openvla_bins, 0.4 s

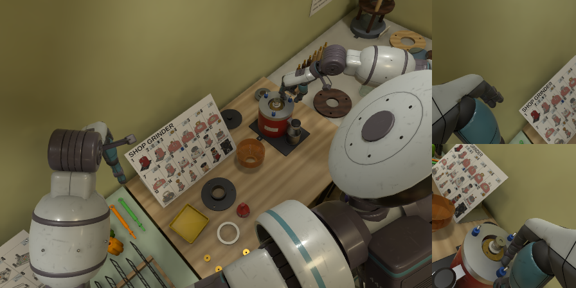R 317 -197 1294, 6 51 86, -95 -24 21, 14, tips 22 34 153, 23 82 155, 9 54 87. L -281 36 833, 9 53 84, 45 73 -51, 119, tips 21 14 152, 30 -130 154, 6 -130 154. Base. Camera 1208, -9 -53 -85

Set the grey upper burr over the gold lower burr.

127 123 120 128 128 128 26 127 128 128 128 128 128 128 128 130 128 128 128 128 128 128 255 128 128 128 128 128 128 128 128 128 128 128 128
